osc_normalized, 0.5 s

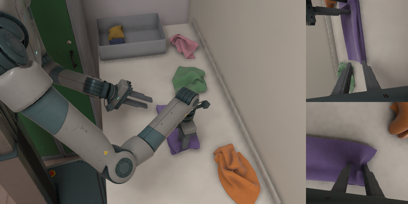R 577 -210 19, 0 0 -100, -5 -100 0, 34. L 487 -1 76, 82 -5 -57, -57 4 -82, 30. Base. Camera 258 -855 1029, 20 65 -73, 95 -30 -1

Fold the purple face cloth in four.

[0.007, 0.051, -0.006, 0.000, 0.000, 0.000, 0.69, 0.000, 0.000, 0.000, 0.000, 0.000, 0.000, 0.54, 0.000, 0.000, 0.000]
